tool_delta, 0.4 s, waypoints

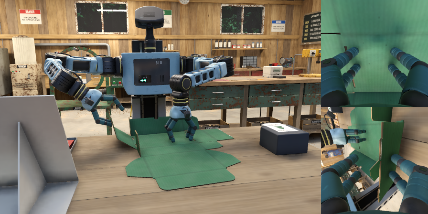R -180 212 924, 76 62 20, -60 79 -16, 58, tips 19 -37 132, 19 38 131, -19 38 131, -19 -36 131. L 78 317 958, 0 100 0, -97 0 -23, 57, tips 19 37 131, 19 -37 131, -19 -37 131, -19 36 131. Base. Camera 334, 0 20 98, 100 1 0

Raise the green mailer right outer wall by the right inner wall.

R500421540524500500498t500500499i500499500m500498500r500500500 L500499508500500500502t500500500i500498501m500502501r500502501
